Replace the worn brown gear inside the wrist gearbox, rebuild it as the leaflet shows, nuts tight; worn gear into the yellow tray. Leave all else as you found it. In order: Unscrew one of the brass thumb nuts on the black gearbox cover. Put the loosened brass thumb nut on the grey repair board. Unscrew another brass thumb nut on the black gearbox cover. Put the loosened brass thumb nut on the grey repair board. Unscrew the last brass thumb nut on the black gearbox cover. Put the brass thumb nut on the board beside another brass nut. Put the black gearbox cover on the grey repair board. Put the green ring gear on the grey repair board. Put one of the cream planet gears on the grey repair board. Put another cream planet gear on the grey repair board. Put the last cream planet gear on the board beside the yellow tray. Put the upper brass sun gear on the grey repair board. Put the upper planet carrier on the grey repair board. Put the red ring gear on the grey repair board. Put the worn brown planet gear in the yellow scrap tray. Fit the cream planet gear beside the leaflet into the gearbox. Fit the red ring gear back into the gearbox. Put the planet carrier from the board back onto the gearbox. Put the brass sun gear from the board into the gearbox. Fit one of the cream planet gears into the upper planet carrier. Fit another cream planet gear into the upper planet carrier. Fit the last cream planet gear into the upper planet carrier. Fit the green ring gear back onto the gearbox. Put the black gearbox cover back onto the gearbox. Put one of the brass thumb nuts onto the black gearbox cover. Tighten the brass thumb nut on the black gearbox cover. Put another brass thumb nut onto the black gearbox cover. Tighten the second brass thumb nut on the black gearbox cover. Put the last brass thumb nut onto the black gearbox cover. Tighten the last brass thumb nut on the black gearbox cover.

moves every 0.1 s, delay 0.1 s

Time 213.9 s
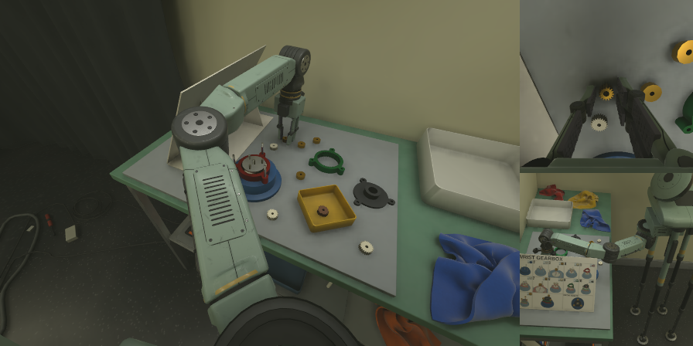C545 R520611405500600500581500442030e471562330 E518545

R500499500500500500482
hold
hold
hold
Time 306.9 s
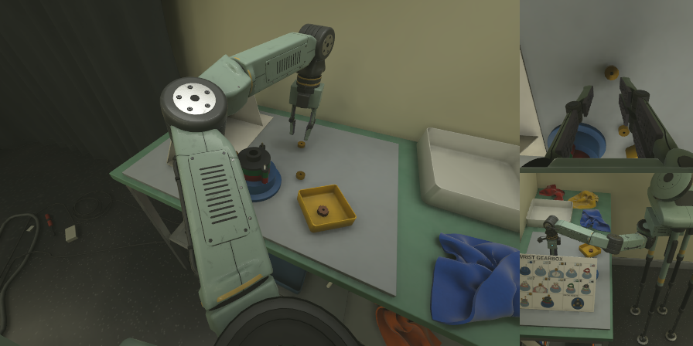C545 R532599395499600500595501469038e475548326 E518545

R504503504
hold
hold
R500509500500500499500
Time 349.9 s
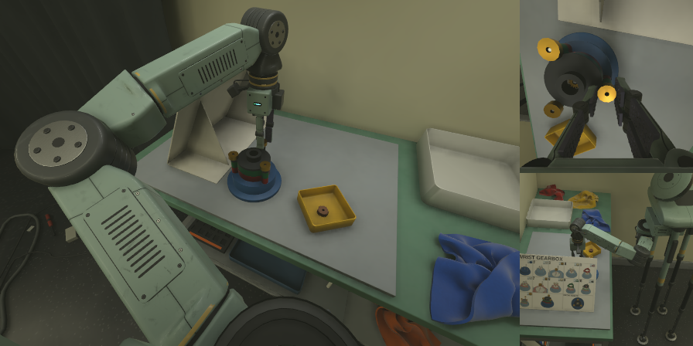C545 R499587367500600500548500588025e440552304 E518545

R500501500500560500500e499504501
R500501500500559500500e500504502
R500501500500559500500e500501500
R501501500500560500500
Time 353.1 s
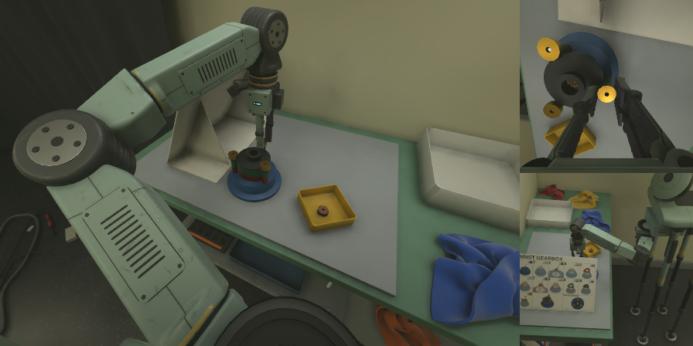C545 R499587367500600500550500587025e440551304 E518545

R500501500500558500500e499510505
R501501500500559500500e500497499
R501501500500558500500
R500501500500558500500e500497498
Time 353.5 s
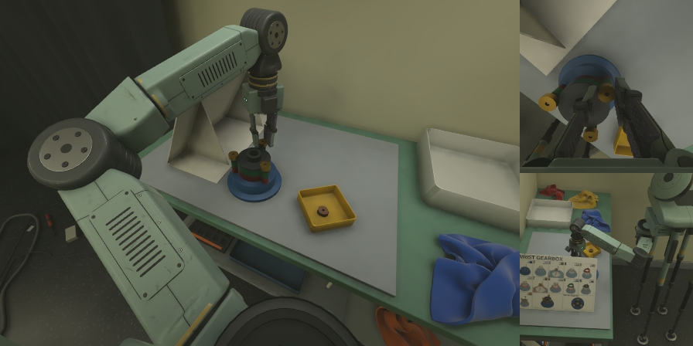C545 R499587367500600500599500517025e439554305 E518545

R500501500500559500500
R500501499500559500500e500500500
R500501499499559500500e500499500
R500501499500556500510e500499500
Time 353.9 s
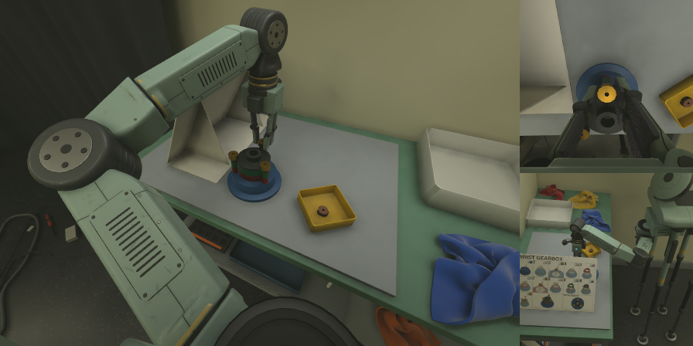C545 R499587367500600500576500435025e439553305 E518545

R500501499500538500506
R500500500500518500500
hold
hold
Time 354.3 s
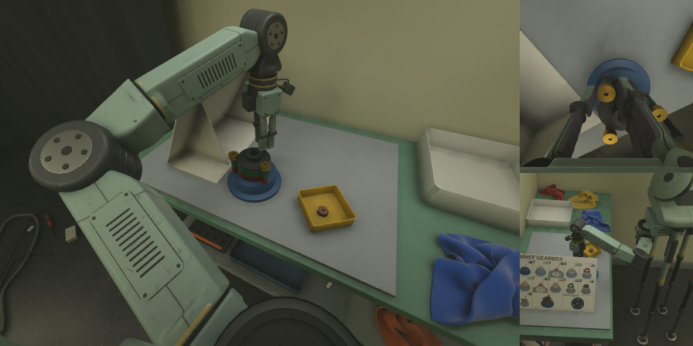C545 R499588367500600501548500412031e439554305 E518545

hold
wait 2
R500500500500476500500
R500500500500451500500
R500500500500441500500
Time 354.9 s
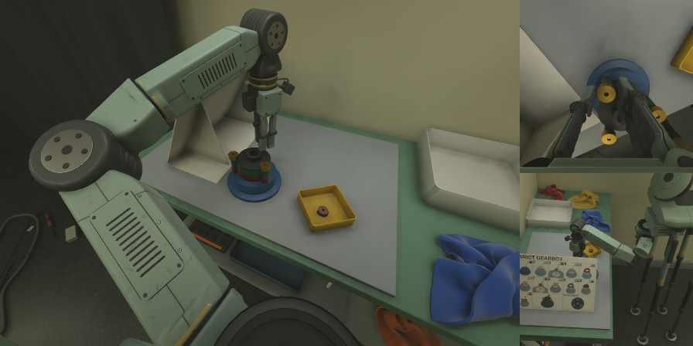C545 R499588367500600500568500427031e439551304 E518545

R500500500500442500500
R500499500500441500500
R500499500500442499500e501492495
R500500500500442499500e499500499
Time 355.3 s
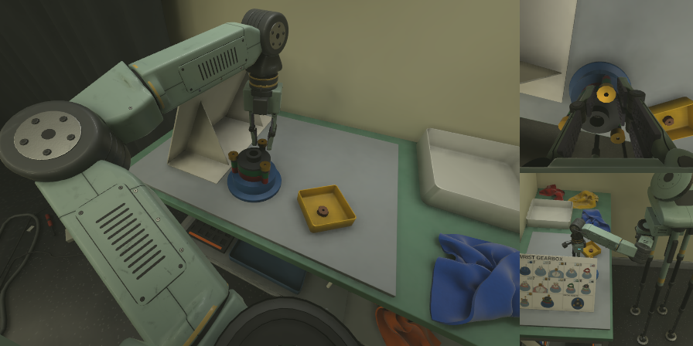C545 R499588367499600500600501506031e441544301 E518545

R500501500500442500500e500501500
R500500500500441500500e500503502
R500500499500441500500e500500500
R500500500500441500500e500499500
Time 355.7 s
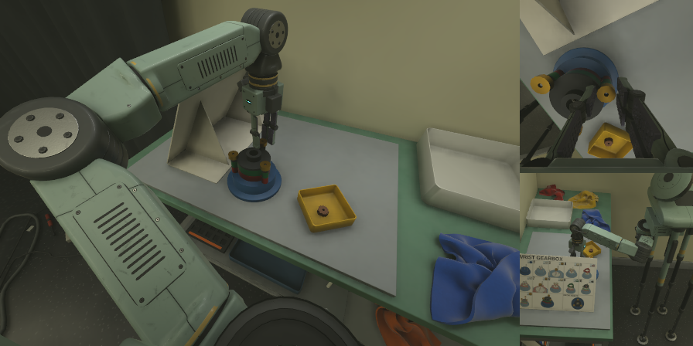C545 R499587367500600500560500580031e440544301 E518545

R500500500500440500500e501497499
R500500500500441500500
R500500500500445500490e502494497
R500499500500463500500e499503501
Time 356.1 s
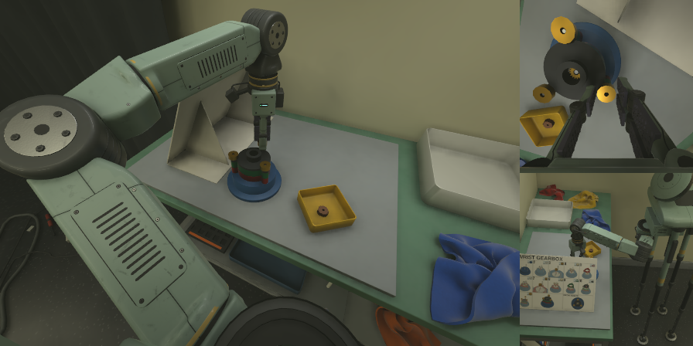C545 R499588367500600500486500599031e441542300 E518545

R500501500500486499500
R500500500500519500500
R500500500500545500500
R501500500500558500500
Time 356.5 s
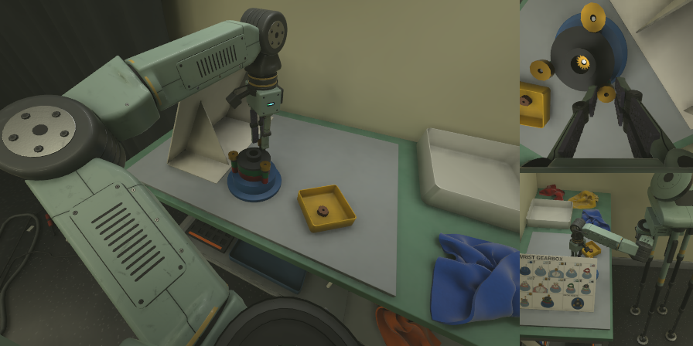C545 R499587367500600500465500594025e441544300 E518545

R501500500500559500500
R501500500500560500500
R500500500500560500500e499512506
R500500499500559500500e500506503
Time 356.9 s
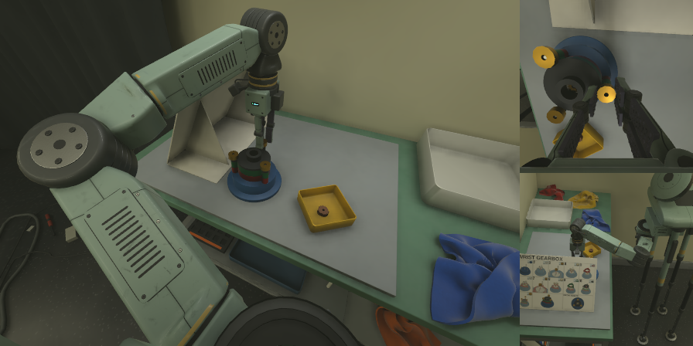C545 R499587367500600500550500587025e439551304 E518545

R500500499500558500500e500504502
R500500499500558500500e500499500
R500500499500558500500e500499500
R500500499500558500500e500498499
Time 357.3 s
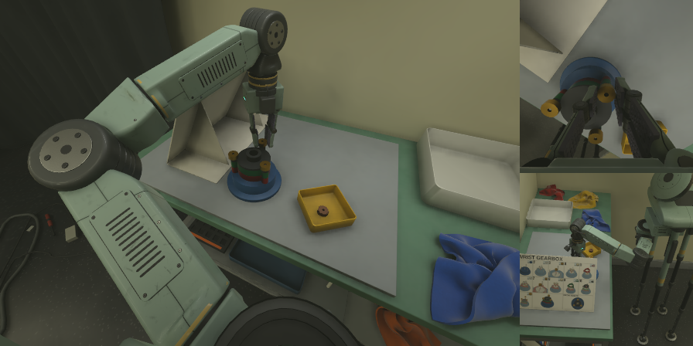C545 R499588367500600501600500507025e439553305 E518545

R500500499499560501500
R500500499500559501500e501498500
R500500499500555500510
R499500499500537500506
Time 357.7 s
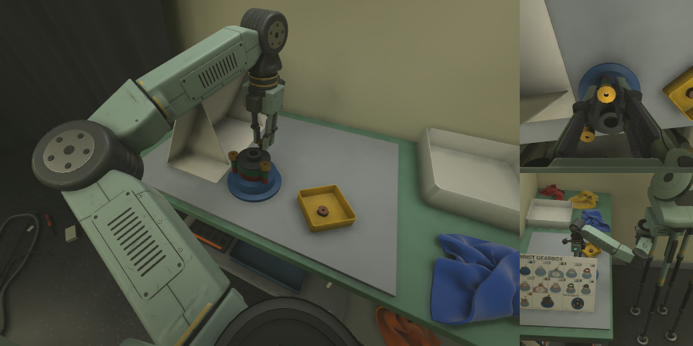C545 R499588367500600500569500428025e439554305 E518545

R500501500500514500500
R500500500500482500500
R500500500500455500500
R499500500500443500500
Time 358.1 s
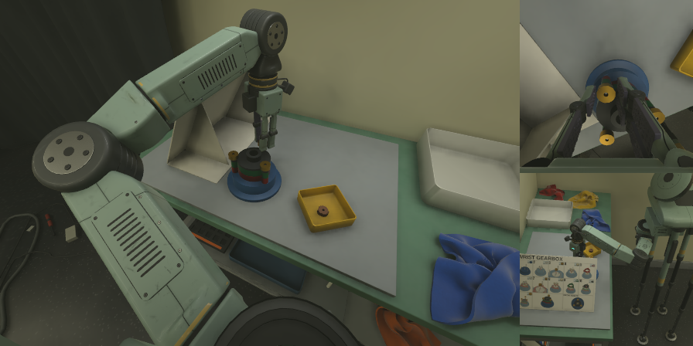C545 R499588367500600500567500426031e439552304 E518545

R500500500500441500500e504477490
R501500500500441500500
R500499500500441500500e502491496
R499500500500441499500
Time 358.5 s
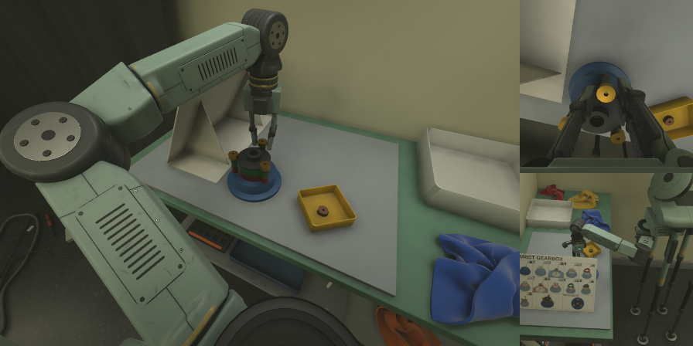C545 R499588367499600500600501505031e441544301 E518545

R500500500500440499500e499501500
R500499500500440500500e500501501
R501500500500442500500e500503502
R500501500500441500500e501498499
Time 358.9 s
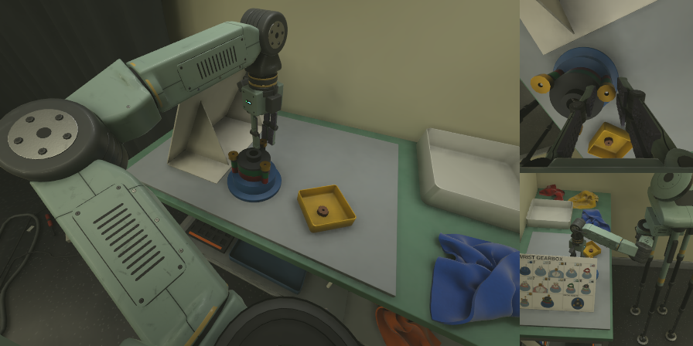C545 R499588367500600500567500574031e440544301 E518545

R500500500500442500500e500500500
R500500500500440500500
R500500500500444500490e503488495
R500500500500462500500
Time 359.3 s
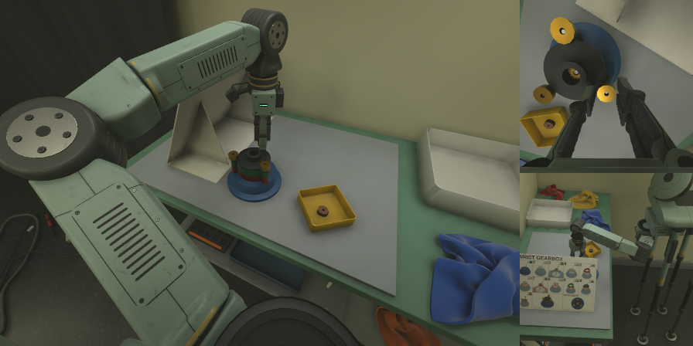C545 R499588367500600500476500597031e441541299 E518545

R500500500500482499500e500502501
hold
R500500500500499500500
hold
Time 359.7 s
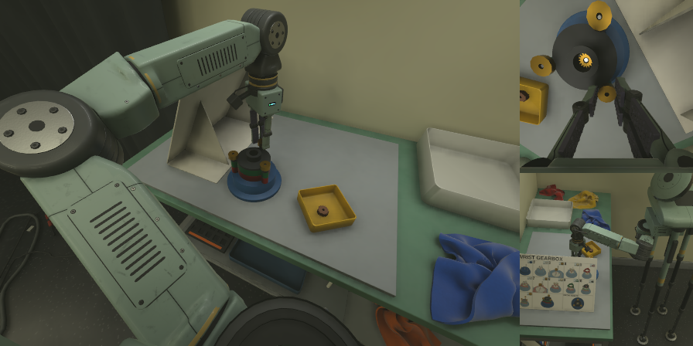C545 R499588367500600500452500588025e441542299 E518545

hold
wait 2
R500500501500525500500
R500499501500549500500
R500499501500558500500
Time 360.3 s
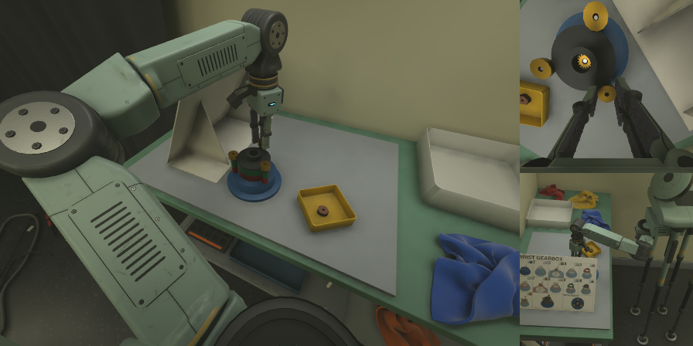C545 R499588367500600500476500597025e440545301 E518545

R500499500500558500500
R500500500500558500500e497521510
R500500500500560500500e498517508
R500500500500560499500e499505502
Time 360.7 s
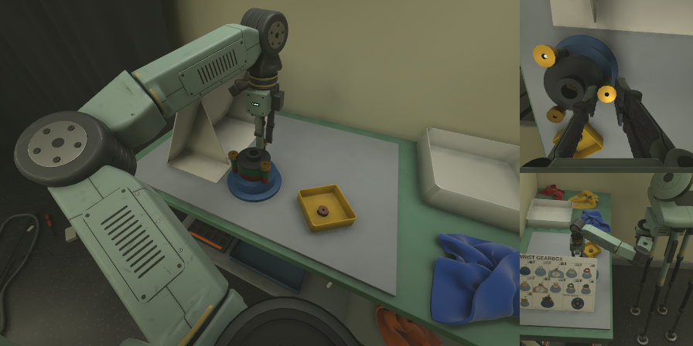C545 R499588367500600500559500581025e439553305 E518545

R500500500500558499500
R500500500500558500500e500499500
R501500500500560500500
R501500500500559500500e500496498
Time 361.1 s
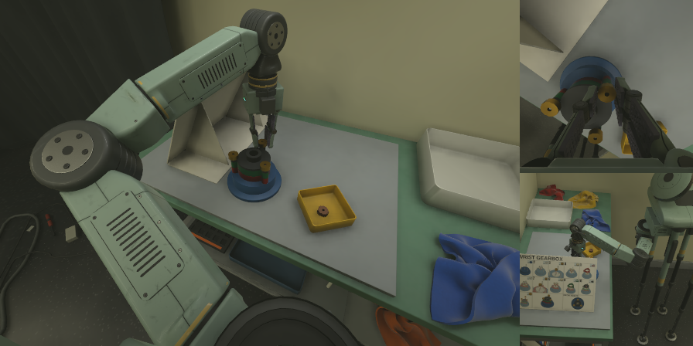C545 R499588367500600500600500506025e439554305 E518545

R501500500500558500500
R500500500500560500500e500499499
R500500500500556500510e500499499
R500500499500537500506
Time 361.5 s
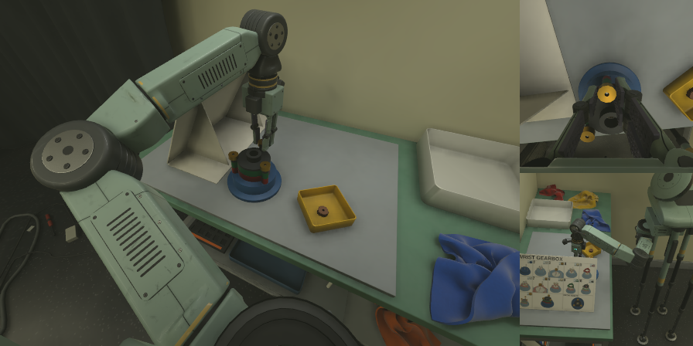C545 R499588367500600500576500435025e439553305 E518545

R500500500500513500500
R500500500500481500500
R500500500500455500500
R500499500500444500500
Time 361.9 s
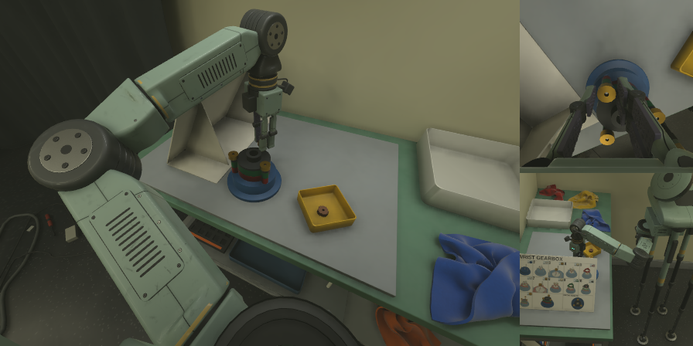C545 R499588367500600500568500427031e439551304 E518545

R500499500500442500500
R500500500500442500500
R500500500500440500500e501493496
R500500500500441500500e500497498
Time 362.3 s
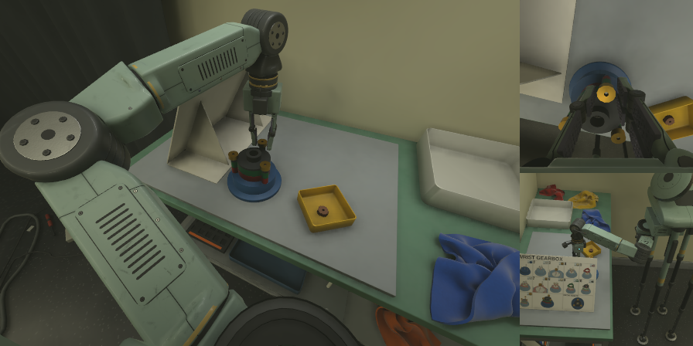C545 R499588367500600500600500506031e441544301 E518545

R500500500500442499500e499501500
R500500500500441500500e499502500
R500500500500441500500e500501500
R500500500500441500500e500499499
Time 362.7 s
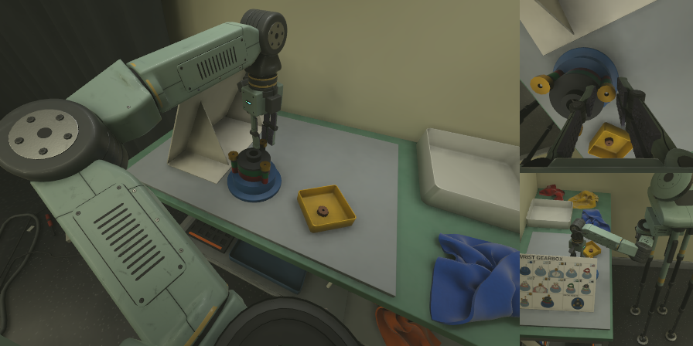C545 R499588367500600500568500574031e440545301 E518545

R500500500500441500500e500498499
R500500500500441500500
R500500500500445500490e503490495
R500499500500462500500
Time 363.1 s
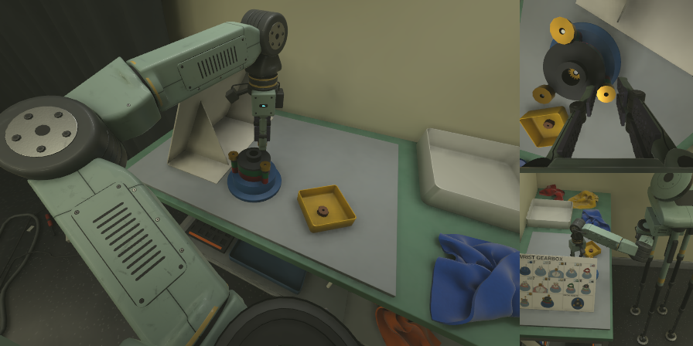C545 R499588367500600500475500597031e441541299 E518545

R500500500500487500500
R500500500500519500500e497510505
R500500500500545500500
R500500500500556500500
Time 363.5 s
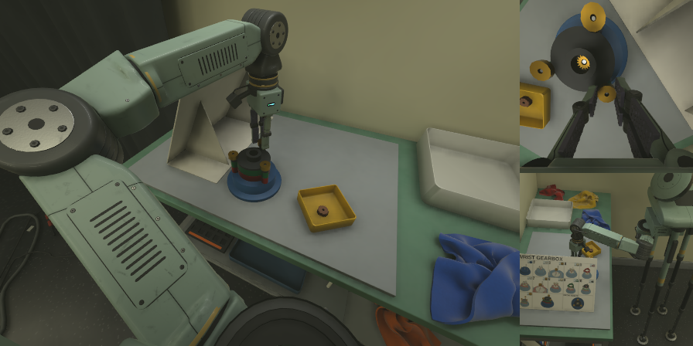C545 R499588367500600500475500597025e440545301 E518545

R500500500500559500500
R500500500500559500500
R500500500500560500500
R500500500500560500500e499508504
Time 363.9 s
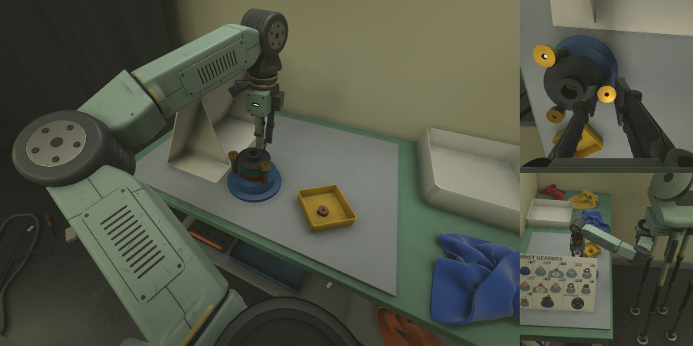C545 R499588367499600500558500581025e439552304 E518545

R500500500500560500500
R501500500500558500500e500500500
R501500500499558500500e500499499
R500500500499560500500e501495498
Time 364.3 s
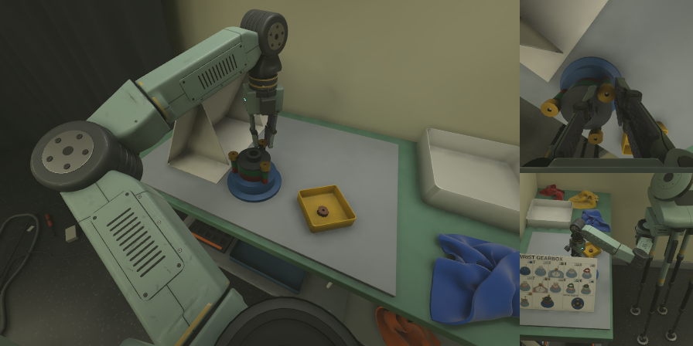C545 R499588367500600501600500507025e439553305 E518545

R500500499500559500500
R500500499500558500500e499502500
R500500499499556500510e500498499
R500500499499538500506
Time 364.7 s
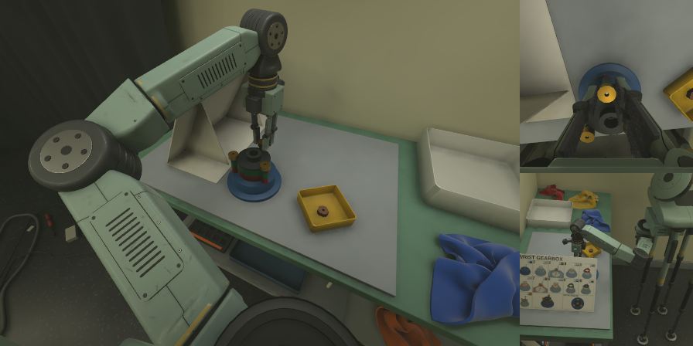C545 R499588367500600501569500428025e439553305 E518545

R500500500500518500500
R500501501500506500500
R500500500
hold
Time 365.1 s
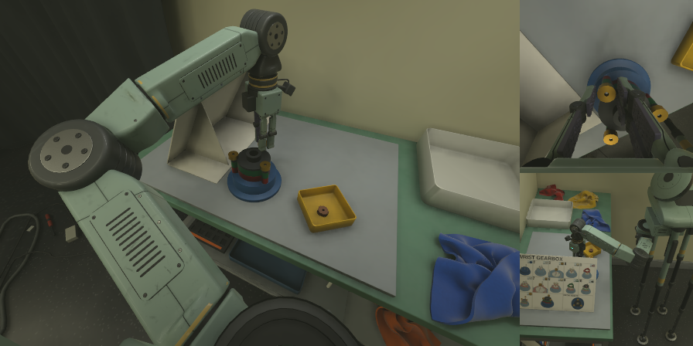C545 R499588367500600500548500412031e439554305 E518545

hold
hold
hold
R500500500500475500500
R500500500500451500500
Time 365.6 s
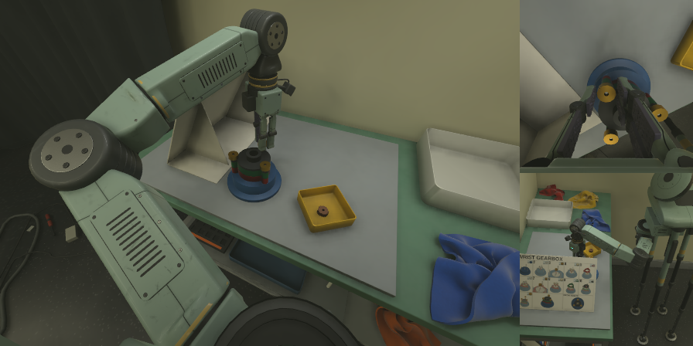C545 R499588367500600500559500419031e439552304 E518545

R500500500500441500500
R500500500500441500500
R500500500500441500500e502485492
R500500500500440500500e501493496
